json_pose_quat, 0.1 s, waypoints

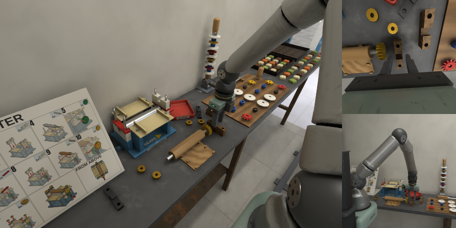R 405 -287 55, 0 0 -100, 0 -100 0, 34. Base. Camera 111 284 569, 55 -56 -62, -70 -72 2
{"arm": {"position": [0.405, -0.287, 0.055], "rotation": [0.001, 1.000, -0.001, 0.000], "gripper": 0.034}, "base": [0.000, 0.000, 0.000]}

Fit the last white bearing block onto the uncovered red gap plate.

{"arm": {"position": [0.406, -0.246, 0.088], "rotation": [0.000, 1.000, -0.001, -0.001], "gripper": 0.039}}
